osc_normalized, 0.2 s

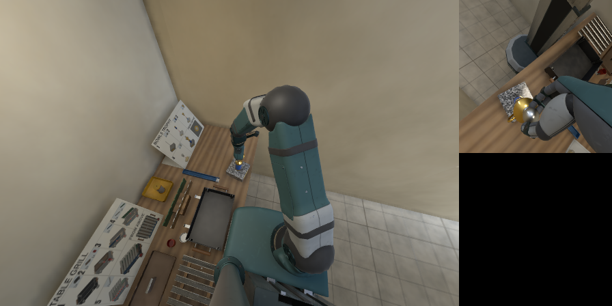R 476 251 279, 60 6 -80, -79 -9 -60, 28, tips 15 23 124, 21 67 125, 4 65 126. Camera 6 191 1026, 51 13 -85, 26 -97 0

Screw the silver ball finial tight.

[0.000, 0.000, -0.003, -0.001, 0.001, -0.129, 0.77, 0.006, 0.067, -0.012, 0.000, -0.030, -0.008, -0.001, -0.004, -0.006]
